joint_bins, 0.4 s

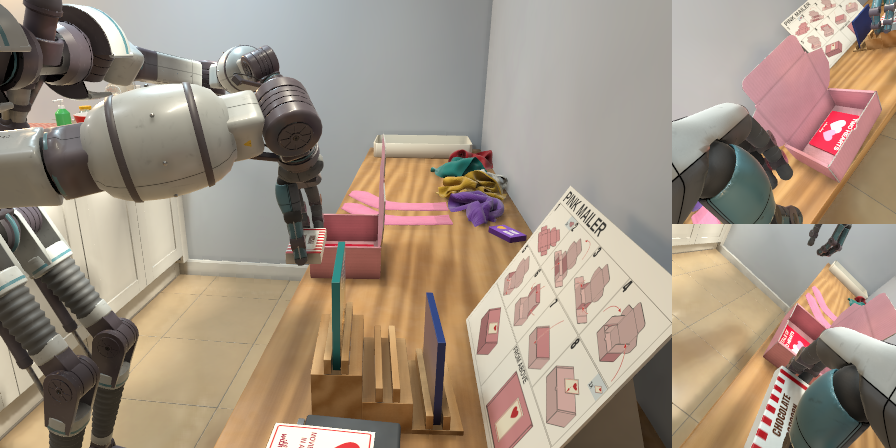R joints 83 51 -54 85 103 -80 -72, 751 -290 173, 12 2 -99, -9 100 1, 119, tips 21 -15 151, 30 130 153, 6 129 154. L joints 75 73 -52 130 61 -61 33, 608 254 239, 7 -4 -100, -90 42 -8, 31, tips 22 -32 153, 30 -84 155, 5 -84 155. Torso joints 478. Base. Camera 935 -1097 476, -15 94 -32, 99 16 -1

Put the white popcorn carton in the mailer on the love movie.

131 106 123 138 112 137 156 233 128 128 128 128 128 128 128 128 128 128 128 128 128 128 128 128 67 128 128 128 128 128 128 128 128 128 128 128 128 128
